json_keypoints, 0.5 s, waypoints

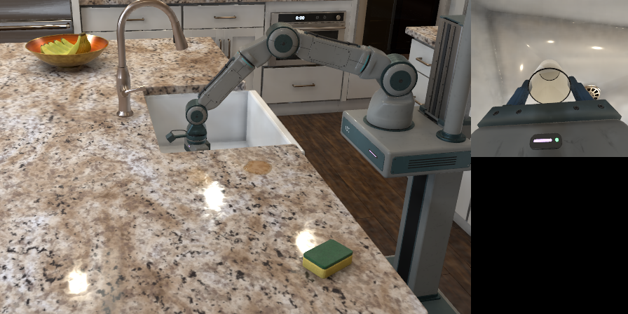R 679 -121 94, 1 0 -100, 18 -98 0, 78. Camera 989 1643 1012, -22 -88 -43, -97 23 3
{"arm": {"points": [677.8, -120.6, 214.4, 670.0, -72.6, 94.3, 687.7, -169.2, 94.6]}}

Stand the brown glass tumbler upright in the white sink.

{"arm": {"points": [677.5, -120.7, 211.3, 667.1, -57.0, 91.1, 690.5, -184.8, 91.5]}}
